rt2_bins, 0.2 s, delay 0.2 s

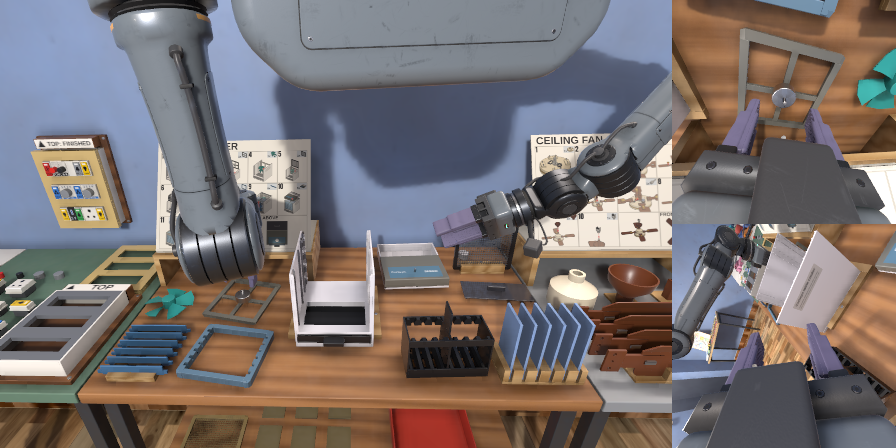R 189 -167 261, 30 85 -43, 47 -53 -71, 56. L 393 260 83, 18 5 -98, 35 93 11, 59. Base. Camera -417 140 608, 89 -14 -44, -17 -99 -3

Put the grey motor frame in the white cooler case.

0 128 128 128 128 128 128 103 130 128 126 120 127 157 95 128 128 128
